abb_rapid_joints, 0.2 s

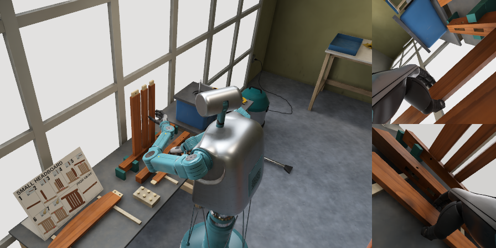R joints 39 40 -72 115 4 -75 75, 433 -151 32, 0 -1 -100, 100 0 0, 52, tips 15 13 124, 21 81 126, 4 81 125. L joints 72 -3 -85 74 -31 -40 2, 633 -172 304, 100 1 1, -1 100 0, 39, tips 15 -20 124, 20 -73 125, 4 -74 125. Torso joints 243. Base. Camera -385 1175 1474, 40 -70 -59, -84 -53 6
T_ROB_R: MoveAbsJ [39.1,40.5,-71.7,115.4,3.5,-74.8,75.1], vmax, fine, tool0;
T_ROB_R: g_MoveTo 52.4;
T_ROB_R: Set_thumb [15.1,13.2,124.4];
T_ROB_R: Set_index [21.1,80.6,125.6];
T_ROB_R: Set_middle [4.1,80.5,125.1];
T_ROB_L: MoveAbsJ [71.8,-3.2,-84.8,74.5,-31.5,-40.2,2.3], vmax, fine, tool0;
T_ROB_L: g_MoveTo 38.5;
T_ROB_L: Set_thumb [14.6,-20.1,124.4];
T_ROB_L: Set_index [20.3,-73.4,125.2];
T_ROB_L: Set_middle [3.8,-73.9,125.4];
Set_torso [242.8];
Set_base [0.0,0.0,0.0];

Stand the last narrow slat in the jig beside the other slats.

T_ROB_R: MoveAbsJ [39.2,40.5,-71.6,115.1,4.0,-74.7,74.9], vmax, fine, tool0;
T_ROB_R: g_MoveTo 46.5;
T_ROB_R: Set_thumb [15.1,17.2,124.4];
T_ROB_R: Set_index [21.1,76.6,125.6];
T_ROB_R: Set_middle [4.1,77.2,125.1];
T_ROB_L: g_MoveTo 23.7;
T_ROB_L: Set_thumb [15.6,-39.6,119.4];
T_ROB_L: Set_index [20.3,-60.4,122.7];
T_ROB_L: Set_middle [3.8,-66.4,123.4];
Set_base [0.1,0.0,0.0];
